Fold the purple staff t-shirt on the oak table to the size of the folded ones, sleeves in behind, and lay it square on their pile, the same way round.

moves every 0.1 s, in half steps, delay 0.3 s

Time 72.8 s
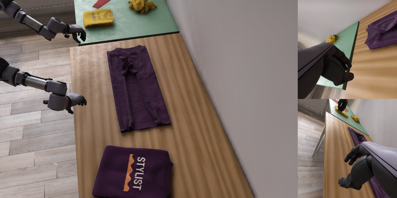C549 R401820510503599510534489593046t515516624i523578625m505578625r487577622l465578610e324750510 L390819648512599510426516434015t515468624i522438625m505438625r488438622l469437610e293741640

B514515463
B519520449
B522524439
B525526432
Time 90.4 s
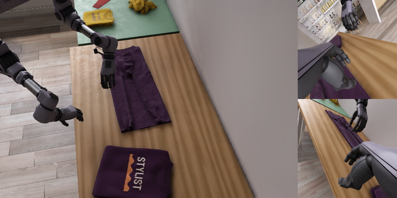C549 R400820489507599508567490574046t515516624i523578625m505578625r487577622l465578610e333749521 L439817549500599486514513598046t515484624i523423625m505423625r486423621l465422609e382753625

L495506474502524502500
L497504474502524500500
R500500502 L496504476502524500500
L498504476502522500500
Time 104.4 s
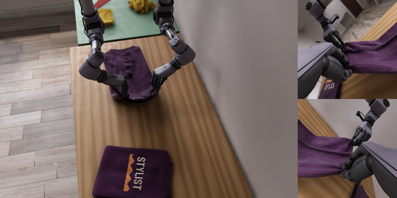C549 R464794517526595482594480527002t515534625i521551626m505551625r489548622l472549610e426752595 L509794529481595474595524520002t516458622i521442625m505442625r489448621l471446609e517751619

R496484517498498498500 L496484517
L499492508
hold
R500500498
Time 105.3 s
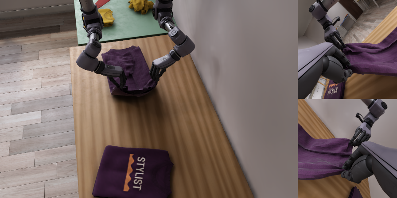C549 R462788522527594480594479528002t515534625i521551626m505551625r489548622l472549610e425751601 L508789535480594472595526518002t516458622i521442625m505442625r489448621l471446609e516750625

R500468500e498466502 L500468500m500507497e500466498
R500454500e498456502 L500454498i499513495r500501500l500501500e500456498
R500448500e500456500 L500448500e500458498
R500450500e502458500 L500450500e500458498
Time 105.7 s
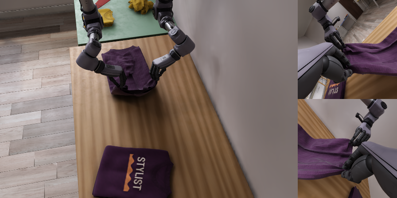C549 R462786522528594480594479528002t515534625i521551626m505551625r489548622l472549610e425748601 L508786535480594471595526518002t516458623i521441626m505442626r489448621l471446609e516746625

R500454500e500458500 L500456500e500458500
R500462500e498460500 L500462500e500460500
R500460500e498458500 L500460500e500458500
R500462500e498458500 L500462500e502458500
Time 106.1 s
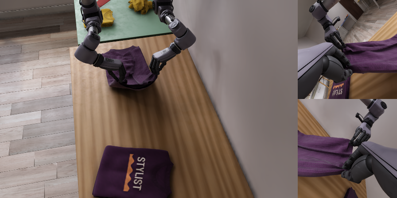C549 R462774522528594480594479528002t515534625i521551626m505551625r489548622l472549610e425738601 L508774534480593471595526518002t516458623i521441626m505442626r489448621l471447609e516737625

R500472500e498460502 L500472500e502460500
R500488500e498476500 L500488500e502476500
hold
hold
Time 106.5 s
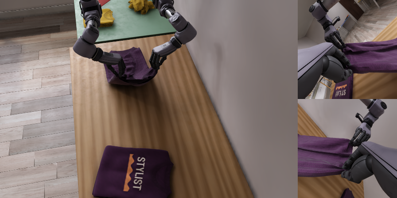C549 R462766522528594480594479528002t515534625i521551626m505551625r489548622l472549610e425729601 L508766534480594471595526518002t516458623i521441626m505442626r489448621l471447609e516728625

hold
hold
hold
B499500500
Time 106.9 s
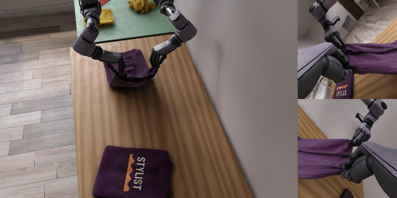C549 R462766522527594480594479528002t515534625i521551626m505551625r489548622l472549610e425728601 L508766534480593471595526518002t516458623i521441626m505442626r489448621l471447609e516727625

B491499500
B478498500
B464497500
B452497500
B443496500
B441495500
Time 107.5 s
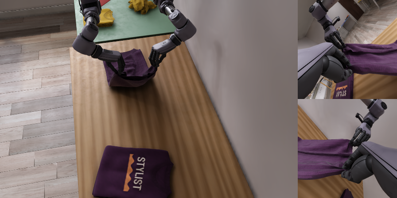C549 R461766527527594480594479528002t515534625i521551626m505551625r489548622l472549610e422728609 L506766540480593471595526518002t516458623i521441626m505442626r489448621l471447609e514727633

B441495499
B445496499
B453497500
B465497500
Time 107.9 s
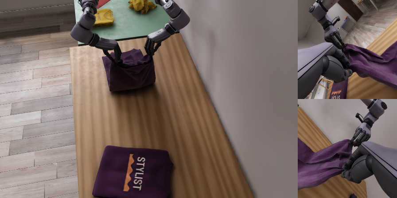C549 R454766551527594480594479528002t515534625i521551626m505551625r489548622l472549610e416728633 L500766564480594471595526518002t516458623i521441626m505442626r489448621l471447609e507727658

B479498500
hold
hold
hold
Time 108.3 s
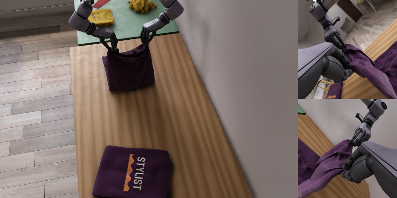C549 R449766570527594480594479528002t515534625i521551626m505551625r489548622l472549610e411728649 L494766583480593471595526518002t516458623i521441626m505442626r489448621l471447609e503727673

R500500500
hold
hold
hold
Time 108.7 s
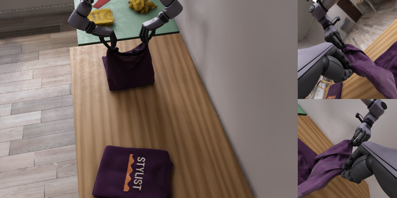C549 R449766570527594480594479528002t515534625i521551626m505551625r489548622l472549610e412728649 L495766582480593471595526518002t516458623i521441626m505442626r489448621l471447609e503727673

hold
hold
hold
hold
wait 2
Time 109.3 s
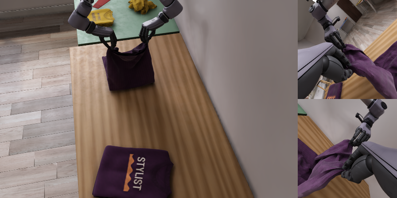C549 R449766570527594480594479528002t515534625i521551626m505551625r489548622l472549610e412728649 L495766582480593471595526518002t516458623i521441626m505442626r489448621l471447609e503727673

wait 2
R497504506 L499504506
R495510513 L497510514500498500500
R494516519 L496516520
R492520523498502498500 L498518524500500498500
R489522529 L497522528498500498500
R487524533498500500500 L495526535498498498500
R487526533496500502500 L496528537498498496500
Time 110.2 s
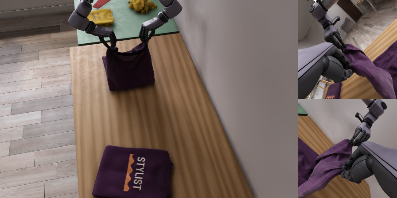C549 R448768573528594480594479528002t515534625i521551626m505551625r489548622l472549610e410728653 L494769585480593471595526519002t516458623i521441626m505442626r489448621l471447609e502726677

R487530535 L494530539498498496500
R484536542496502500500 L492534545498498496500
R482538544496502500500 L493536547498498496500
R482538546496500502500 L493538549498498496500
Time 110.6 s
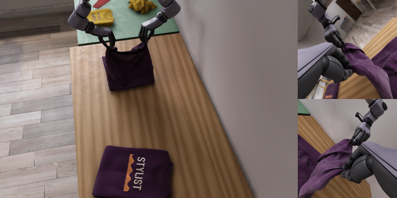C549 R446774580527594477594479528002t515534625i521551626m505551625r489548622l472549610e407725661 L494774593482593469595525519002t516458623i521441626m505442626r489448621l471447609e500723685

R483540548496500502500 L493540549498498496500
R483542550496500500500 L493542553498498496500
R481544552494502501500 L493544555497498494500
R479546552494502503500 L494546557497498494500
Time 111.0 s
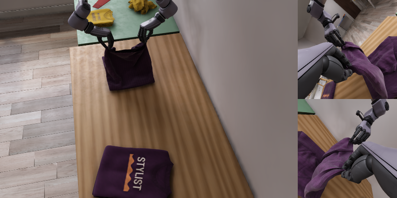C549 R442782589526593475594481528002t515534625i521551626m505551625r489548622l472549610e403721670 L492783603485593467595522520002t516458623i521441626m505442626r489448621l471447609e499718694

R481546552496500502500 L491546555496498496500
R483548550496500500500 L491548553495498494500
R483548550494502501500 L489548553497498494500
R483548550494502503500 L487548550498498496500
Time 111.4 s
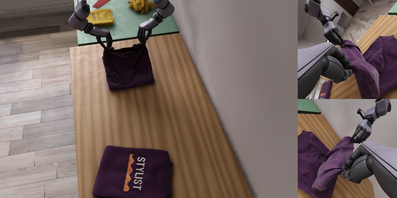C549 R438792600525592471595483527002t515534625i521551626m505551625r489548622l472549610e398717677 L491792615489593465596520522002t516458623i521442626m505442626r489448621l471447609e498713702

R487548550494500503500r500499499 L487548548498498496500
R489548547496500502500 L487548548497498494500
R486548544496502502500 L486548546497498494500
R488548541494500501500 L488546543497498494500
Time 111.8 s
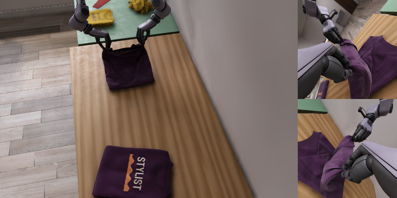C549 R434803611524591467595485527002t515534625i521551626m505551625r489548622l472549610e395713682 L489803626493592462596517523002t516458623i521442626m505442626r489448621l471447609e497710705

R490544541496500500500 L490544539498500496500
R490542537496502502500 L488544537498500496500
R489542535496500502500 L489542535498498496500
R489540535496500500500 L489540535498498496500
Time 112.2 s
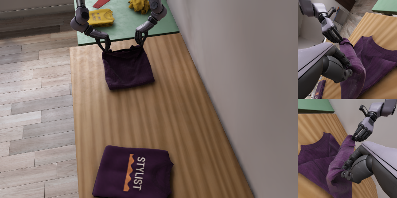C549 R432813620523590464595487528002t515534625i521551626m505551625r489547622l472549610e394712682 L486813635497592460596514524002t516458623i521442626m505442626r489448621l471447609e497709706

R491536529496500500500 L493536529498498496500
R493534527496500502500 L493534527498498496500
R492532525 L492532525498500496500
R494528523498502500500 L494528523498500496500
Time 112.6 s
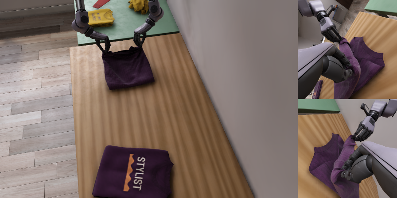C549 R430822628522589461595488527002t515534625i521551626m505551625r489547622l472549610e393713681 L484822643500591458596511524002t516458623i521442625m505442626r489448621l471447609e498710705

R494526521 L494526521
R496524519498500500500 L496522519500498498500
R495520515 L495518515
R495516513498500500500 L497516512500500498500
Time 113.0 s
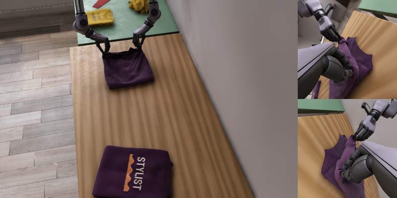C549 R428830634521589459596490527002t515534625i521551626m505551625r489547622l472549610e392715679 L482830649503590456596509525002t516458623i521442625m505442626r489448621l471447609e500712703

R497512510 L497514510
R499506506
hold
hold
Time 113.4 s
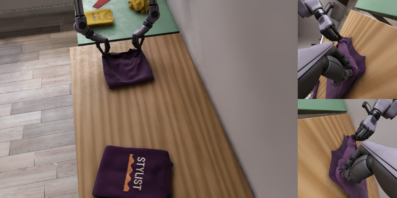C549 R428833636521588457596490527002t514534625i521551626m505551625r489547622l472549610e392716676 L482833651504590456596508525002t516459623i521442625m505442626r489448621l471447609e501714701

hold
L500500502
hold
hold
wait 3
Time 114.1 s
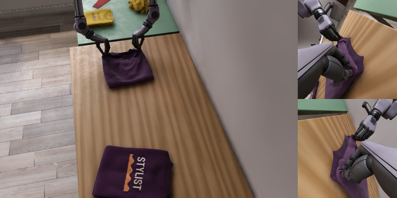C549 R427833637521588457596490527002t514534625i521551626m505551625r489547622l472549610e392716676 L481834651504590456596508525002t516459623i521442625m505442626r489448621l471447609e501714701

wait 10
L500500500
hold
hold
hold
Rt503524491i499486495m500494497r500500499 L500498502
R500498502t502514495i500496498m500502499r499507501l498507501 L498498504t501494497i500505498m500501499r499494501l499494501
R498496504t501497499i501512501m500511500r498520502l497516501 L498496504t500511501i501492500m500491500r499486501l498488501
R498494504t501486500i502523500m500522501r498522501l495523500 L498496504t499521501i501484500m500488499r498482501l496479500
R498494504t501483500i502523500m500519500r498519499 L500494502t499523501i502483500m500486499r499487499
R500494504t500487500i501515499m500513500l498508499 L500492502t500514501i501490500m500491500r499491499
R500492502l499505499 L500490502r499494499
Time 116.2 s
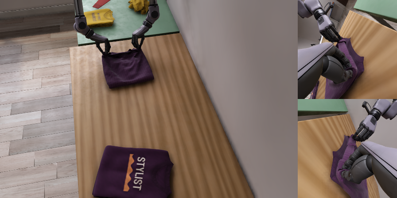C549 R427833637521588457596490527014t515531624i522560627m505562626r488564623l469563611e391716677 L481833652504590456596508525018t515467624i522435625m505435625r488436622l468435610e500713702

R500488500t500499500m500501500 L500490502l500499500
R500486498502500502500 L500488498t500499500r500498500
R502484498504502502500 L500484496502498502500
R502482498506502501500t500501500 L502480498504498504500
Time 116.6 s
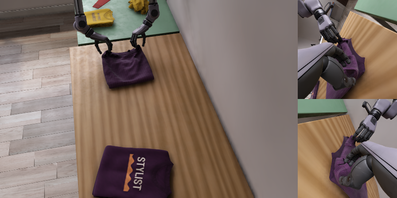C549 R427830638521588458596490527041t515519624i523575626m505575626r487574622l466574609e391714679 L481831653504590456596508525041t515481625i523425625m505426625r487426621l466425610e500712703

R502480496506502501500 L502478498504498504500
R503478494506502501500 L501478494502498502500
R501476494506502501500 L499478494502498502500
R501474494506502501500 L499476494504498504500
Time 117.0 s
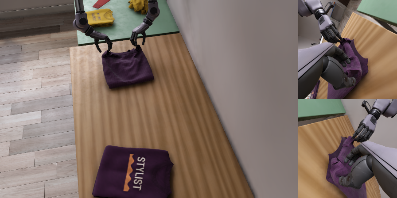C549 R427826637519590461596490525040t515519624i523575626m505574626r487574622l466575609e392712682 L482826652503591459596509527040t515481624i523425625m505426625r487425621l466425610e498709706

R501474494506502501500 L501474494504498504500
R503472494506502501500 L501472494504498502500
R501476494506502501500 L501474494504498502500
R500484496 L502484496
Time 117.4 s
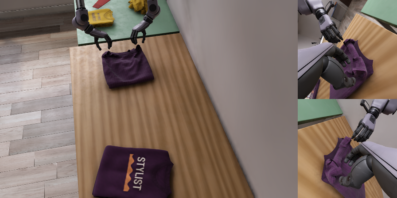C549 R428821636518592466597490523040t515519624i523575626m505574626r487574622l466575609e393710686 L482821651501592461595511529040t515481624i523425625m505426625r487425621l466425610e496706709

hold
hold
hold
hold
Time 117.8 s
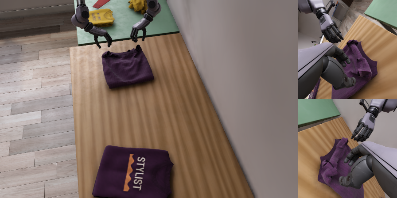C549 R428818635517593468597490523040t515519624i523575626m505574626r487574622l466575609e393708688 L482818650501593463595511529040t515481624i523425625m505426625r487425621l466425610e495704710

R504502478498498500500t500498500i500501500m500501500r500502500l500502500 L504502476498500500500t500502500i500499500m500498500r500498500l500498500
R509502449t500495500i500505500m500505500r500505500l499505500 L511502449498498502500t500505500i500496500m500495500r500495500l499495500
R514500418498498500500 L518502418498498502500
R516498402498498500500 L524502401498498502500i500497500
R517496392 L525498391496498502500
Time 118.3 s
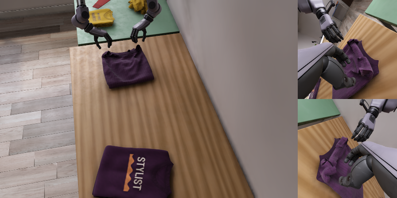C549 R429818630517593467597490524043t515518624i523576626m505576626r487576622l466577609e394710685 L483818645501592462595512530044t515482624i523424625m505424625r487424621l466423610e495707708

R516492394498502502500r500501500 L528494395498498502500
R516488398 L528492395498496502500
R514486398498502502500 L529488393498496502500
R514482398500504504500 L529482393500494500500
